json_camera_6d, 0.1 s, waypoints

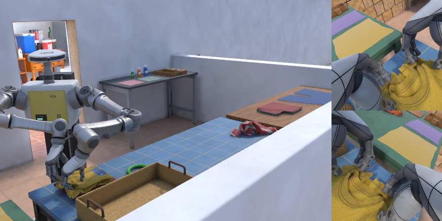R -494 309 1574, 33 89 32, -48 45 -75, 40, tips 14 22 134, 25 79 135, 7 79 136, -12 79 131. L -414 326 1493, 9 83 55, 84 -36 41, 40, tips 14 -23 134, 25 -79 135, 7 -79 135, -11 -79 131. Base. Camera 810, -3 -96 -28
{"right": {"position": [-0.494, 0.309, 1.574], "rotation": [0.815, -0.092, -0.573, -0.480, 0.447, -0.755], "gripper": 0.040, "thumb": [0.014, 0.022, 0.134], "index": [0.025, 0.079, 0.135], "middle": [0.007, 0.079, 0.136], "ring": [-0.012, 0.079, 0.131]}, "left": {"position": [-0.414, 0.326, 1.493], "rotation": [-0.537, -0.428, 0.727, 0.839, -0.360, 0.407], "gripper": 0.040, "thumb": [0.014, -0.023, 0.134], "index": [0.025, -0.079, 0.135], "middle": [0.007, -0.079, 0.135], "ring": [-0.011, -0.079, 0.131]}, "base": [0.000, 0.000, 0.000]}

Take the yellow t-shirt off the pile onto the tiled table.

{"right": {"position": [-0.492, 0.322, 1.580], "rotation": [0.814, -0.093, -0.573, -0.480, 0.447, -0.755], "gripper": 0.040, "thumb": [0.014, 0.022, 0.134], "index": [0.025, 0.079, 0.135], "middle": [0.007, 0.079, 0.136], "ring": [-0.012, 0.079, 0.132]}, "left": {"position": [-0.413, 0.338, 1.497], "rotation": [-0.537, -0.428, 0.727, 0.839, -0.360, 0.407], "gripper": 0.040, "thumb": [0.014, -0.022, 0.133], "index": [0.025, -0.079, 0.135], "middle": [0.007, -0.079, 0.135], "ring": [-0.011, -0.079, 0.131]}, "base": [0.000, 0.000, 0.000]}
